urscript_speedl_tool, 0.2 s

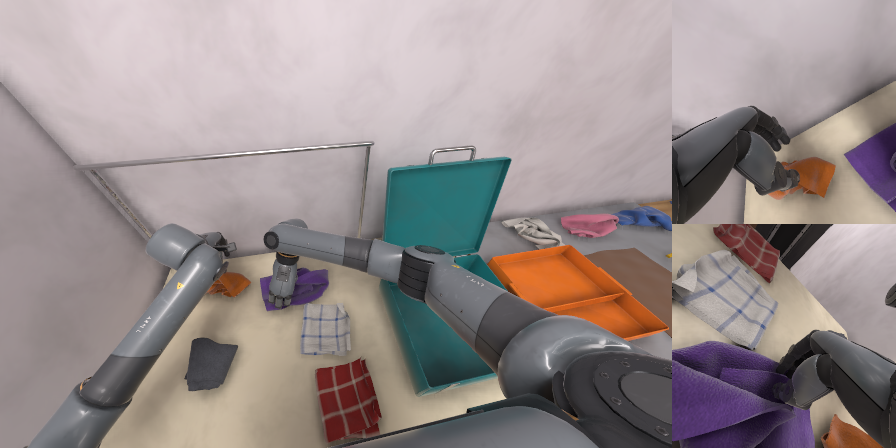R -155 655 339, -19 97 13, -15 11 -98, 12, tips 17 34 123, 25 62 124, 6 63 124, -14 59 121. L -323 526 377, 0 100 0, 32 0 -95, 40, tips 17 -19 123, 26 -75 125, 6 -75 125, -15 -75 121. Base. Head -10 45. Camera 683, 0 71 71, 100 0 0

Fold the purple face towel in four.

speedl(in_tool([-0.002, 0.000, -0.005, 0.00, 0.00, 0.00]), a=5) # right
rq_move(220) # right
set_thumb([0.000, -0.001, -0.001]) # right
set_index([0.000, 0.000, 0.000]) # right
set_middle([0.000, -0.008, 0.000]) # right
set_ring([0.000, 0.000, 0.000]) # right
speedl(in_tool([0.000, 0.000, 0.000, 0.00, 0.00, 0.00]), a=5) # left
rq_move(149) # left
set_thumb([0.000, 0.000, 0.000]) # left
set_index([0.000, 0.000, 0.000]) # left
set_middle([0.000, 0.000, 0.000]) # left
set_ring([0.000, 0.000, 0.000]) # left
set_base([0.000, 0.000, 0.00])
set_head([0.00, 0.00])
